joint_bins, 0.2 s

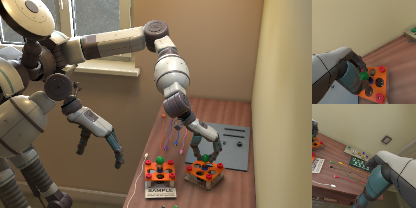R joints 82 65 -29 126 -113 98 -135, 618 -331 319, 0 0 -100, 100 0 0, 119, tips 21 -14 152, 30 130 154, 6 130 155. L joints 128 30 -116 95 60 -70 95, 840 101 110, 1 2 -100, -93 -35 -1, 25, tips 22 -38 152, 34 -83 154, 8 -82 154. Torso joints 464. Base. Camera 1216 -1279 1059, -35 82 -45, 92 40 1

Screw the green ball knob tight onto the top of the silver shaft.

128 128 128 128 128 128 128 255 128 128 128 128 128 128 128 128 128 129 141 128 130 133 171 66 21 128 131 130 128 126 128 128 126 129 127 128 128 128
